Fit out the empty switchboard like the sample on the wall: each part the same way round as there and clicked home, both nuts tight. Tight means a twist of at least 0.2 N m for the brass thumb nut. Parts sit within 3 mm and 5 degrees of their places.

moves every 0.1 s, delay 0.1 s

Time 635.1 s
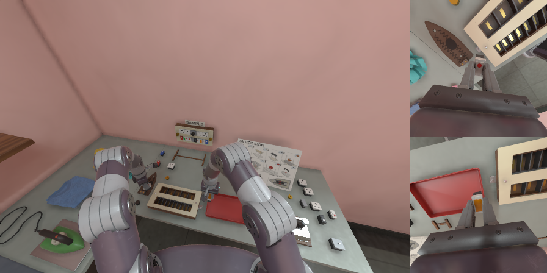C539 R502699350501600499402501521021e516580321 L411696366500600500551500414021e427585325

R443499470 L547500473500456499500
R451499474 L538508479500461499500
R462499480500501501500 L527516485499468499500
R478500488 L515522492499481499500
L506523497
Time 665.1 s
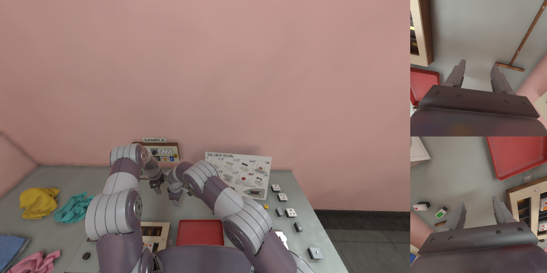C539 R461699347500600499479499402060e495592313 L429699366500600499496501600058e438584327

hold
hold
R521499501500504500500 L514500515500496500500
R543500504500509500500 L528501532500491500500
R558501506500512500500 L538503543500488500500
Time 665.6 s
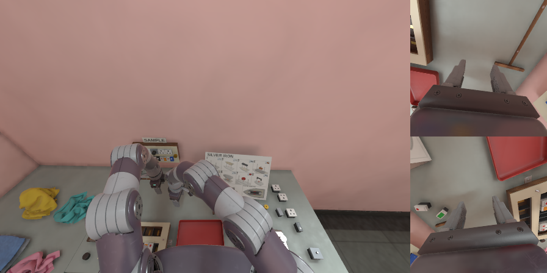C539 R464699348500600499477499403060e497590314 L431699368500600499494501600058e440585329

R566500506500514500500 L542506547501486500500
R568500505500515500500 L539514544501486500500
R569500505500515499500 L532521536501486500500
R568500505500515499500 L519526521501491500500
R568500505500515499500 L507526507
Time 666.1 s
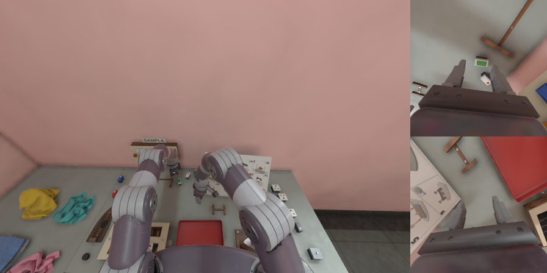C539 R496699350499600499453499412060e514582319 L449705390499600499470501595058e450603338

R568500505500515499500 L501516500
R569500505500514499500 L500505499
R570500506500515498500
R570500506500515498500
R570500506500515499500
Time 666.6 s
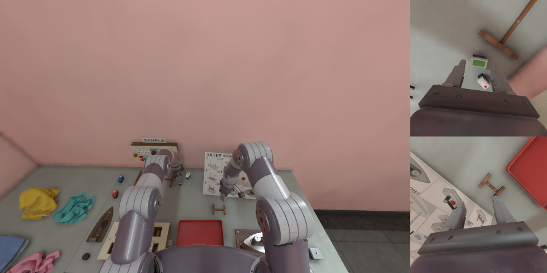C539 R532699354499600499431499428060e537579324 L451713392500600499467500595058e451611339

R569500505500515499500
R569500505500515499500
R569500506500515499500
R569500506500515498500
R569501505500515498500
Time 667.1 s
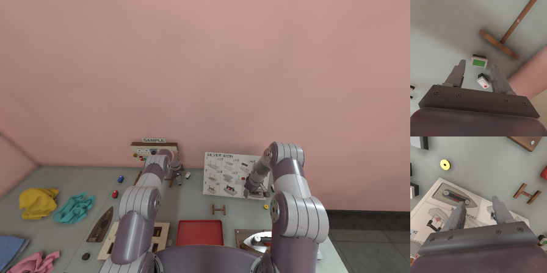C539 R572700358499600499413498451060e566583324 L451713392500600500467500595058e451610339

R569501505500515499500
R568501506501515499500
R568502506501515499500
R567504505500515498500
R561512504500516498500
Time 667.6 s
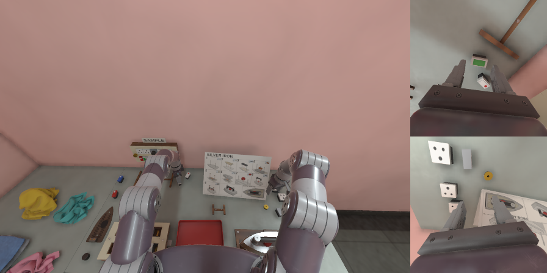C539 R604701361499600500403499474060e582590321 L451713392499600500467500595058e451610339

R552519504500515499500
R531525502500510499500
R511526500
R500516500
R498505500501500499500
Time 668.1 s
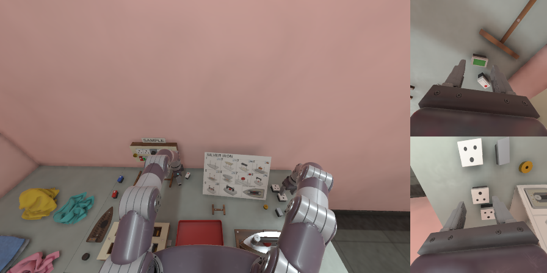C539 R625712362499600499400499495060e593609320 L450713392499600500467500595058e450610339

hold
hold
hold
hold
R498498499
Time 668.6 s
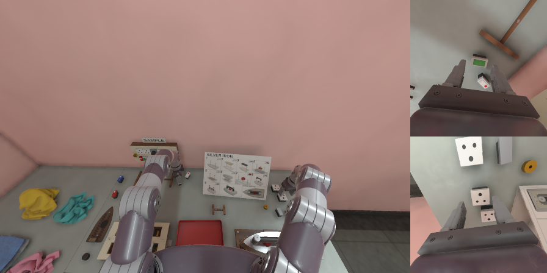C539 R626713363500600500400500495060e593610321 L451713392499600499467500595058e451610339

L498500498
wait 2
R499499499
hold
R498503499500502500500 L499503500
R497509499500505500500 L499510500501501499500
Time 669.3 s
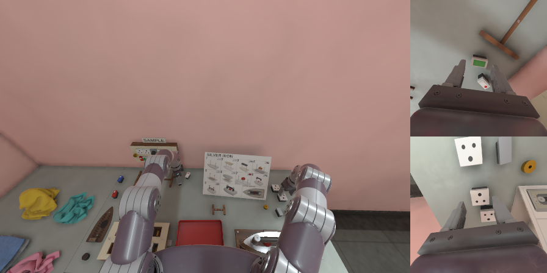C539 R625713363500600500400500495060e593610321 L450713392499600499467500595058e451610339

R496514499500506500500 L499515500
R496516499500504500500 L499516500
R498513499 L499513500
R499509499501501500500 L499509500
R499504499501501499460 L499505499501501500460
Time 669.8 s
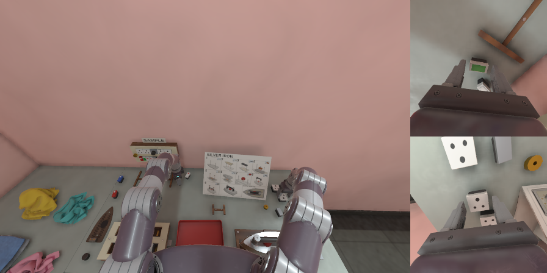C539 R624721363500600499400500502060e593617321 L450720393500600500468500595058e450617340

R499501499500500499460 L499502499500501500460
R499500499500500500460 L499500499500500500460
R499500499500500500490 L499500499500500500490
R499500499500500500490 L499500499500500500490
R499500499500500500490 L499500499500500500490
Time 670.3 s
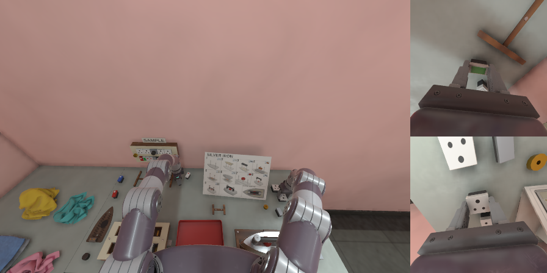C539 R624722363500600500400500502045e593618322 L450722393500600500469500595042e450619340

hold
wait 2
R499485499 L500482499
R498470498 L499463497500502500500
R492459497 L497450488500513500500
R483459494 L493448474499526500500
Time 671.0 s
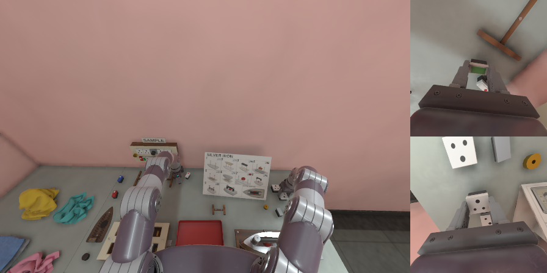C539 R624717362500600500400500502045e593612321 L450715392500600501470499595042e450612339

R467465490 L490451460499536500500
R453475486 L487458450499540500500
R446482485 L487467451498536500500
R446487485 L490476460498528500500
R455491488 L495487478498515500500
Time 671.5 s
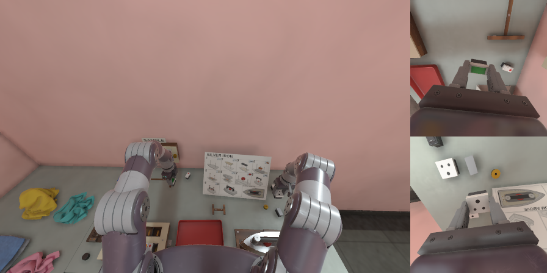C539 R606701358501600501400501503045e583589320 L445692373501600500529499596042e447582328

R467494491 L498495492499505500500
R481496495
hold
hold
hold
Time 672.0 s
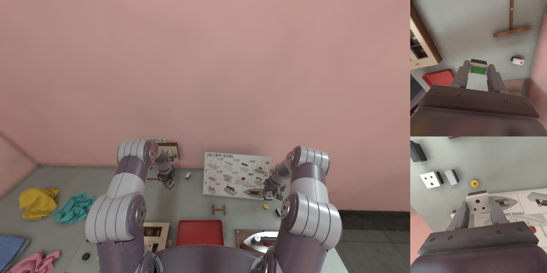C539 R591699354500600500400500502045e575582319 L444689368501600499541501591042e447577324

hold
B500500501
B495504509
B487510523
B478517539
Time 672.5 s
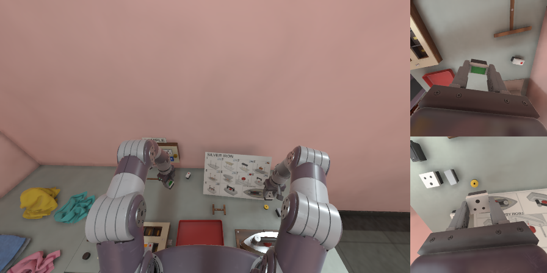C539 R591699353500600500400500502045e574582319 L444689367500600499541501591042e446577324

B471522553
B465526563
B462528569
B462528569
B464526565
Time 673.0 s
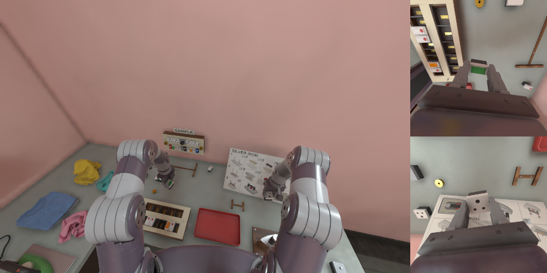C539 R592698353500600500400500502045e576582319 L444689367501600499541500591042e447577324

B469522556
B477517544
B485512529
B494505513
R502501501500500501500
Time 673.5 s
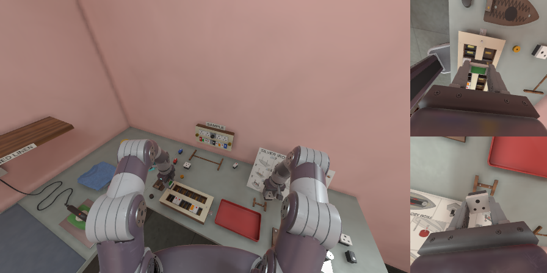C539 R592698355501600500400501502045e576583321 L445689369501600499541500591042e448577326

hold
hold
hold
hold
hold
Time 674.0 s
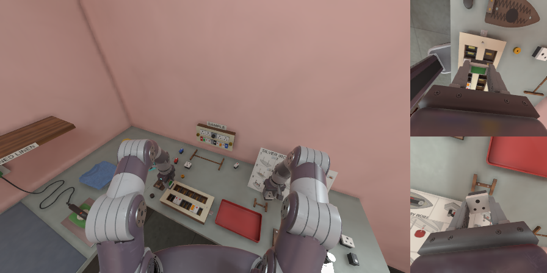C539 R591699354500600500400500502045e575582319 L444689368501600499541501591042e446577324

hold
R501500500
hold
R496498499500498500500 L500500497
R480497500500487500500 L502507486
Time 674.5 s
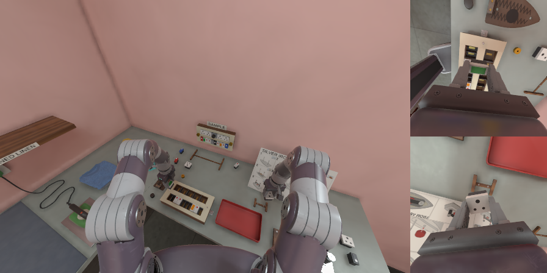C539 R592699354500600500400500502045e575583319 L444689368501600499541501591042e446577324

R463497502500475500500 L503515476
R448496503500465500500 L502525478
R440496503500460500500 L501531486500501500500
R437495504500457501500 L500530494
R436495504500456501500 L500524498
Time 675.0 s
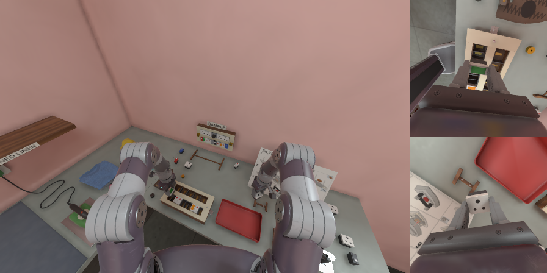C539 R571697356501600500410501456045e562579322 L446699360501600499542501591042e447581325

R436496503500457501500 L500512499
R436496503500457501500 L500503499
R437495503500457501500
R437495504500456501500
R437496504500456501500
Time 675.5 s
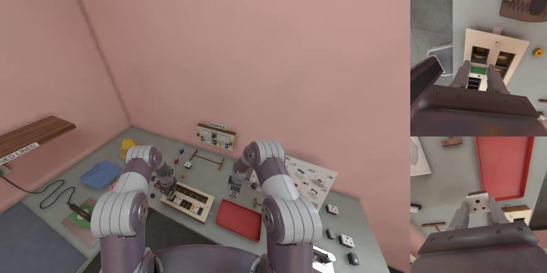C539 R538695358501600500470500405045e541578323 L446706359501600499542501591042e447586327

R437496504500456501500
R437496504500456501500
R438498503500456501500
R439500503500455501500
R444504503500456502500
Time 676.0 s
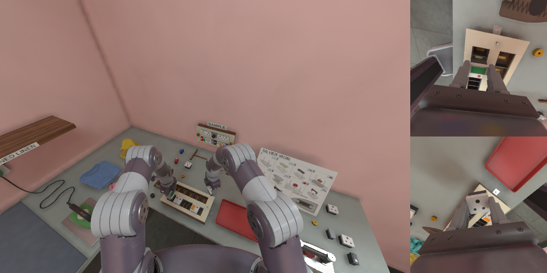C539 R502694360501600499556499417045e517583322 L446706359501600499542501591042e448586327

R456511503500461502500
R469518502500468501500
R484523500501481501500
R496524500501493501500
R501516499
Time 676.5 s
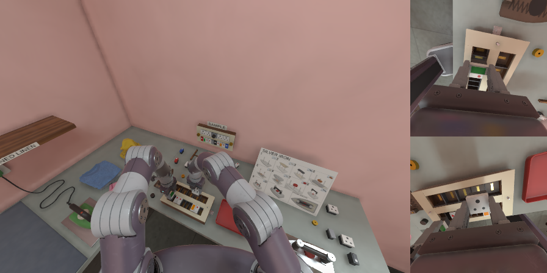C539 R485701362500600499591499458045e509592322 L446706359501600499542501591042e448586327

hold
hold
hold
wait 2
R502499499 L502498499
hold
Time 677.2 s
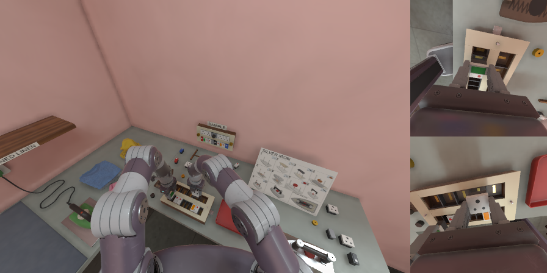C539 R485706362500600499591500459045e508596323 L446706359501600499542501591042e448586327

R502499499 L502499499
hold
hold
R500505499 L501504500
R500510499 L501510500
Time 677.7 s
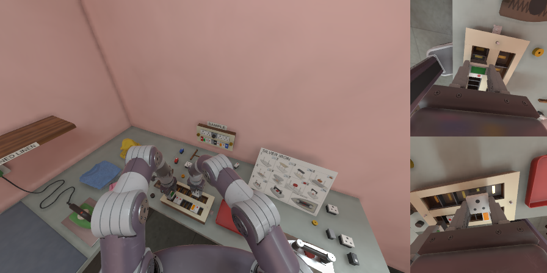C539 R485706362500600499591500459045e509595323 L446706359501600499542501591042e448586327

R500512499 L501513500
R501512499 L501512499
R501513499 L501512499
R501511499501500500500 L501511498
R501506499 L501507499
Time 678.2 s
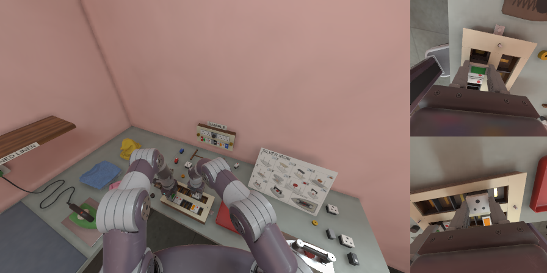C539 R485714362500600499591500459045e508602325 L447714360501600499542501591042e448593330

R501502499
hold
L501501499500500499500
hold
hold
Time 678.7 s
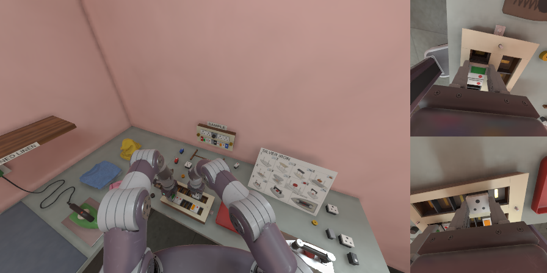C539 R485714362500600500591500459045e508603325 L447714360501600499542500591042e448594331

R501508499 L501507499
R501514499 L501513499
R501516499 L501516499
R501516499 L501516499
R501516499 L501513499
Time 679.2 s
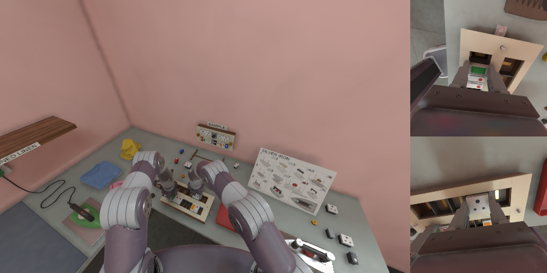C539 R484717364500600500591500459045e507605327 L446718362501600500542500591042e447597333

R501511499 L501511499
R501506499 L501506499
R501500499 L501500499
R501499499 L501499499
hold
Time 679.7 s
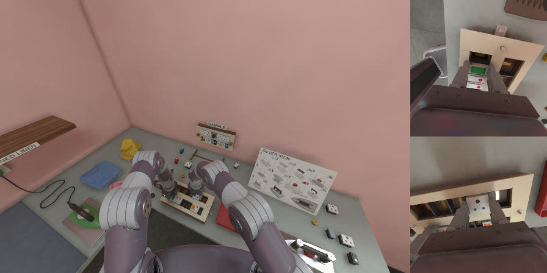C539 R485717362500600500591500459045e507605326 L447717360501600500542500591042e448596331

hold
R501499499500500500510 L501499499500500500510
R501499499500500500508 L501499499500500500508
hold
hold
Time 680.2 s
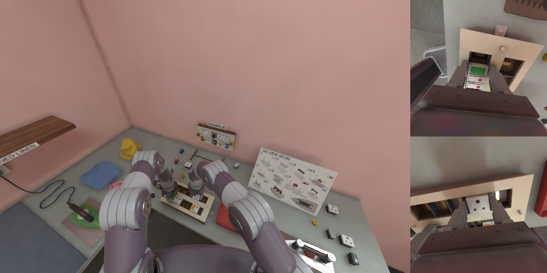C539 R485717362500600500591500459053e507605325 L447717360501600499542500591050e448596331

R500489499 L501491499
R500472499 L501477499
R513462499500503500500 L493467501500498500500
R535464498500508500500 L480465503500494501500
R553474497499512500504 L466472507500491501492
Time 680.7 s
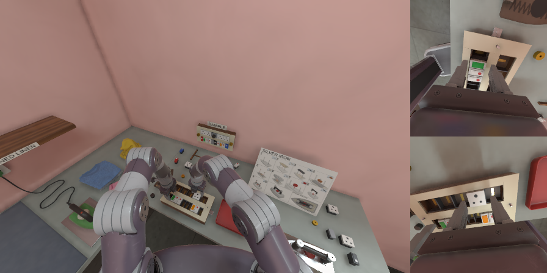C539 R489706362500600500590500456053e509596324 L444707360502600500540500592050e447589329

R563483498499513499500 L455481511500490501500
R568489498499512499500 L447489513500490501500
R570492498500512499500 L444493513500490501500
R569494497500512499500 L450495511500491501500
R570494496500512499500 L459496509501493501500
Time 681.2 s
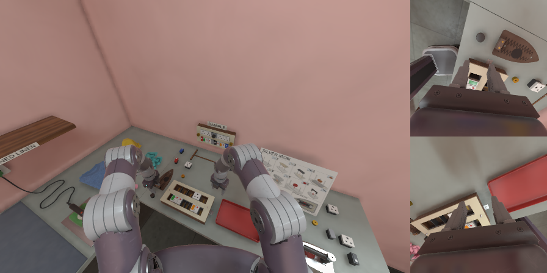C539 R522698361499600500578500437057e529583324 L419700367501600500523500597042e433586326

R570494496500512499500 L474497505501495501500
R570495495499511499500 L489498502
R570495494500511499500
R569494491500512499500
R568494486500513499500
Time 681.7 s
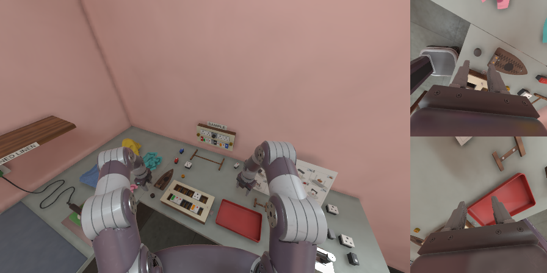C539 R558695359499600500563501422057e552579323 L409699369500600501517499599042e426588326

R567494481500513499500
R565494475499513499500
R563494470499513499500
R560494466500513499500
R558494460500514499500
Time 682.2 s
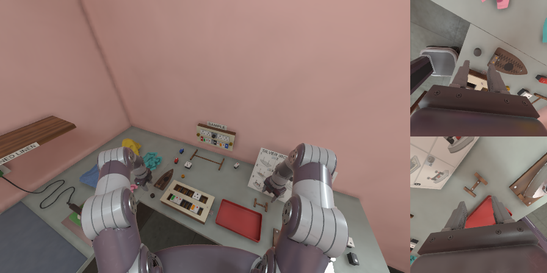C539 R591692347499600500543501410057e573576316 L409699369500600501517499599042e426588327

R554493455499513499500
R549494451499513499500
R545494448500513499500
R541494445499512499500
R539494442499512499500
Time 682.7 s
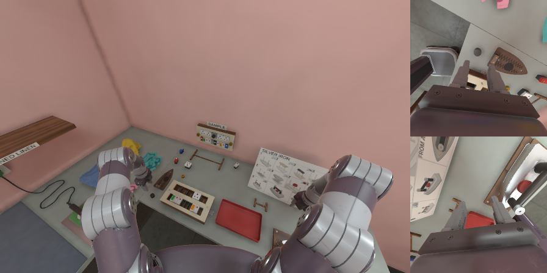C539 R617689323499600501520501402057e589573300 L409699369500600501517499599042e425589327

R537495440499512499500
R536495439499512499500
R536494439499512499500
R536495440499512499500
R536497440499512500500
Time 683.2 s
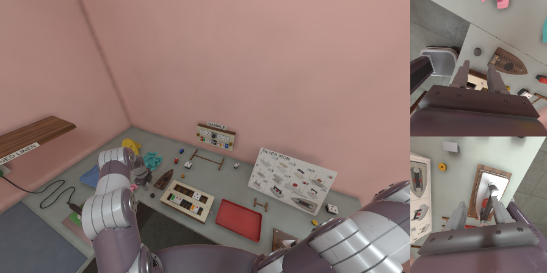C539 R636686293500600501498501400057e599571281 L409699370500600501517499599042e425589327

R538501442499512500500
R540507444499513499500
R541517449499514499500
R542527457499515500500
R541537467499514500500
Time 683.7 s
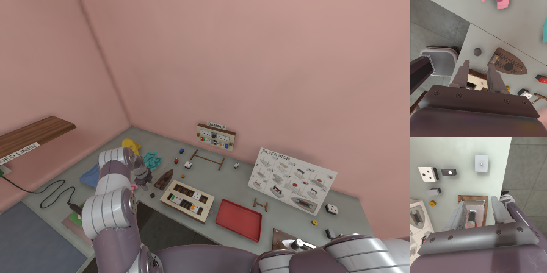C539 R657691266499600501475501403057e610579264 L409699370500600501517499599042e425589327

R538544478499513499500
R527544488499510498500
R512538495 L499500499
R503525498
R499511499
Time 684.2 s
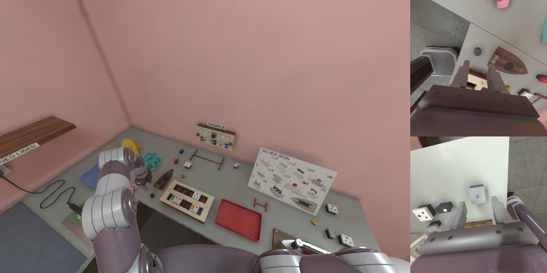C539 R670712258499600500459500409057e621605258 L409699370500600501517499599042e425589327

hold
hold
hold
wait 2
R498499499 L498500500
hold
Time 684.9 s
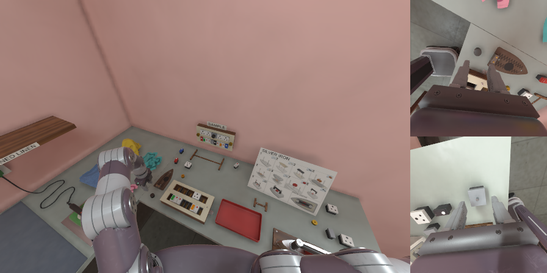C539 R671713258500600500459500409057e621607258 L409699370500600501517499599042e425589327

L498500499
hold
hold
R501506500500501500500
R502513501500503500500
R501516501
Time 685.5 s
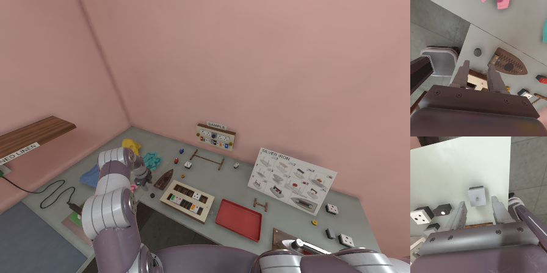C539 R671714258500600500459500409057e622608258 L409699370500600501517499599042e425589327

R500514501
R499511500
R499506499501501500460
R499503499501501500460
R500501499500500499460
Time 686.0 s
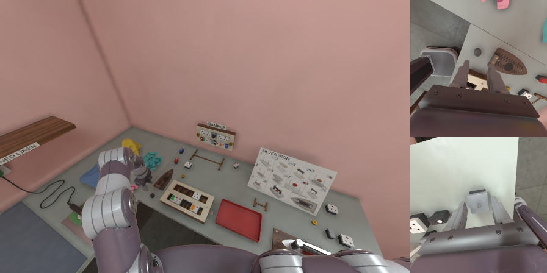C539 R671722258499600500456500410042e622615258 L408699370500600501517499599042e425589327

R499501499500500500490
R499501499500500500490
R499501499500500500490
hold
hold
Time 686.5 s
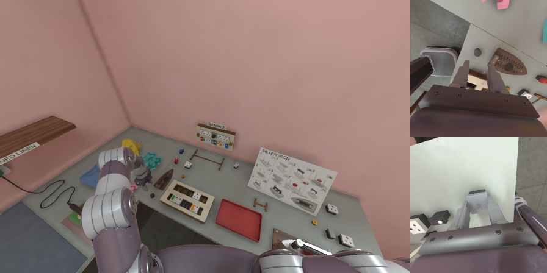C539 R672722258500600500456500410041e623616258 L409699370500600501517499599042e425589327

hold
R499483499
R498465499
R493449500
R483444501
R475441506
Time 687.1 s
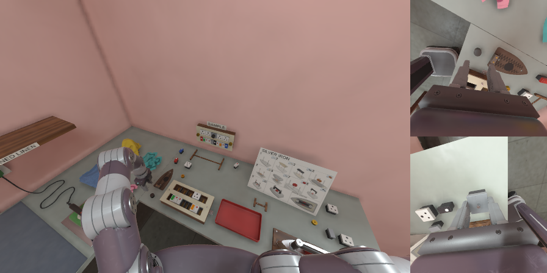C539 R668704259501600500456500410041e619597259 L408699370500600501517499599042e425589327

R469442512500499501500
R464448522
R460456531
R458468539
R457478546
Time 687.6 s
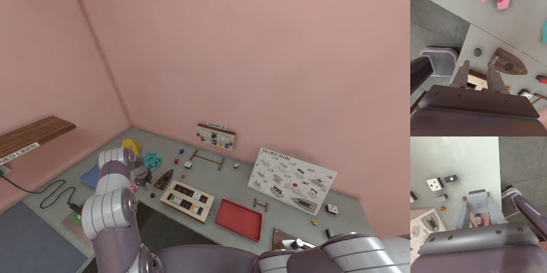C539 R652680270501600500457500410041e607574264 L409699370500600501517499599042e425589327

R458489551
R459496553
R460502554
R460503555
R460504555
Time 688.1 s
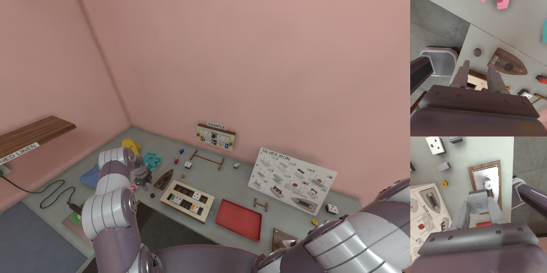C539 R631677297500600499457499410041e594564279 L409699370500600501517499599042e425589327

R460504554
R460504554502499501500
R460504554
R458504553
R455504551
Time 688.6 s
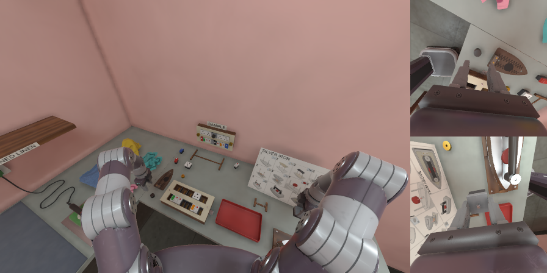C539 R611680326500600499457500410041e584565296 L409699369500600501517499599042e425589327

R452503548
R449504545
R447504541
R444505536
R441504532
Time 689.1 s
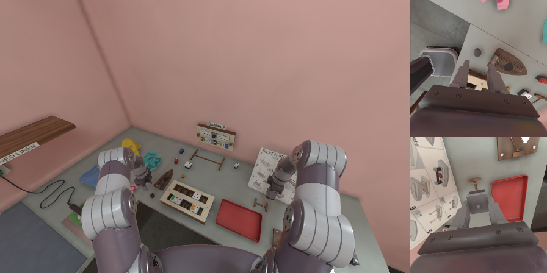C539 R585683350501600499457500410041e570569311 L409699369500600501517499599042e425589327

R438505527501499501500 L500499499
R436504522
R435505517
R433504513
R433505509
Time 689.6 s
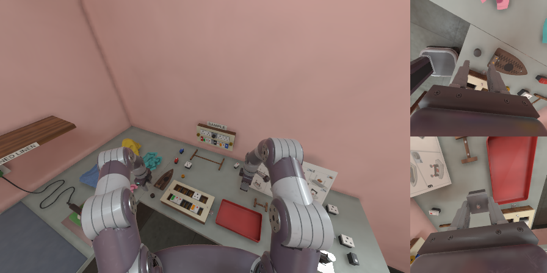C539 R553686363501600500458500409041e552572320 L409699369500600501517499599042e426589326

R433504506
R432505502
R432504501500499501500
R433504500
R434505500
